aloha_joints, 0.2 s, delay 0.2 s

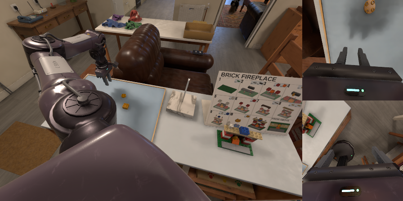R joints -23 141 34 101 -77 42 138, 471 -302 353, 3 -2 -100, -10 -100 1, 110. L joints 78 99 -97 59 -74 12 0, 234 732 75, 0 -1 -100, -79 -61 0, 30. Torso joints 768. Base. Head 54 50. Camera 99 64 634, 37 51 -77, 81 -59 0
[1.356, 1.721, -1.696, 1.035, -1.294, 0.205, 0.000, 0.28, -0.402, 2.457, 0.586, 1.764, -1.347, 0.739, 2.402, 1.00, 0.768, 0.000, 0.000, 0.000, 0.941, 0.881]

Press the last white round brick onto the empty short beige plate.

[1.329, 1.454, -1.954, 0.442, -1.249, 0.540, -0.248, 0.28, -0.401, 2.457, 0.584, 1.763, -1.348, 0.740, 2.400, 1.00, 0.767, 0.000, 0.000, 0.000, 0.940, 0.880]
